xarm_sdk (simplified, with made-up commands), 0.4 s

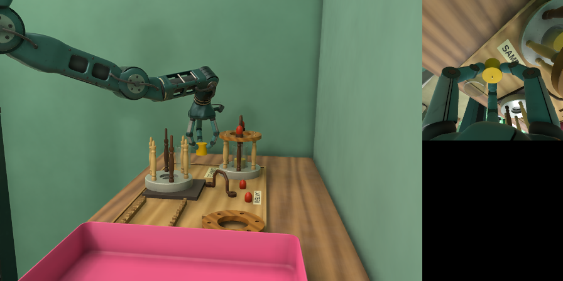R 360 548 96, -1 0 -100, 54 -84 -1, 33, tips 0 -25 152, 21 12 152, -21 12 152. Base. Camera 849 -670 387, -34 92 -21, 94 35 1
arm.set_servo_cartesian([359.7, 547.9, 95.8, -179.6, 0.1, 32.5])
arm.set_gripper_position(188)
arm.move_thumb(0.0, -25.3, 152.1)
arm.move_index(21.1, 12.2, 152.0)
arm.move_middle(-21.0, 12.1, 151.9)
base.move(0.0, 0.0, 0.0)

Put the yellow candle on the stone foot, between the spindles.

arm.set_servo_cartesian([359.7, 548.2, 126.2, -179.7, 0.2, 32.4])
arm.set_gripper_position(102)
arm.move_thumb(0.0, -15.8, 148.6)
arm.move_index(8.7, 5.3, 146.3)
arm.move_middle(-10.3, 6.1, 147.1)
base.move(-0.2, 0.0, 0.0)
